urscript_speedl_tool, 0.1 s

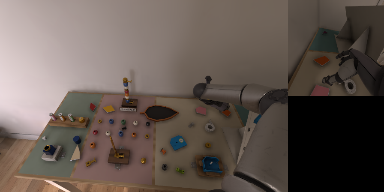R 383 557 475, 29 83 47, 84 1 -54, 48, tips 13 -2 104, 13 80 105, 5 37 62, -9 34 55. Base. Head -22 46. Camera 654, 0 72 70, 100 0 0

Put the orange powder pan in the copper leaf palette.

speedl(in_tool([0.007, 0.072, 0.109, -0.18, 0.00, 0.18]), a=5)
rq_move(103)
set_thumb([0.000, 0.000, 0.000])
set_index([0.000, 0.000, 0.000])
set_middle([0.000, 0.000, 0.000])
set_ring([0.000, 0.000, 0.000])
set_base([0.000, 0.000, 0.00])
set_head([0.00, 0.00])
